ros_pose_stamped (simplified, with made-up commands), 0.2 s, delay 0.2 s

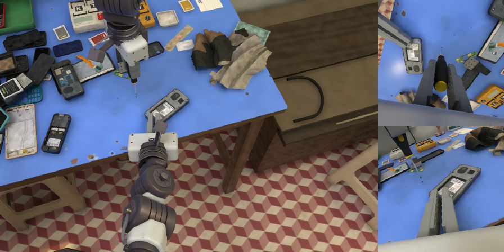R 481 371 22, 24 92 -30, 97 -26 0, 6. L 453 449 106, -1 0 -100, -28 96 0, 21. Camera 413 -76 752, 17 46 -87, 95 -30 2
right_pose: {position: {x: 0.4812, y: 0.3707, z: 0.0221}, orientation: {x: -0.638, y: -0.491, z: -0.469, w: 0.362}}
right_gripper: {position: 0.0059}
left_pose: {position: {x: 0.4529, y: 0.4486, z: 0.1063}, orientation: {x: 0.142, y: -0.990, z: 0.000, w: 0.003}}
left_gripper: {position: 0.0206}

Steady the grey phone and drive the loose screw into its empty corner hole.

right_pose: {position: {x: 0.4811, y: 0.3698, z: 0.0159}, orientation: {x: -0.641, y: -0.494, z: -0.465, w: 0.358}}
right_gripper: {position: 0.0080}
left_pose: {position: {x: 0.4510, y: 0.4499, z: 0.1005}, orientation: {x: 0.142, y: -0.990, z: 0.001, w: 0.004}}
left_gripper: {position: 0.0000}
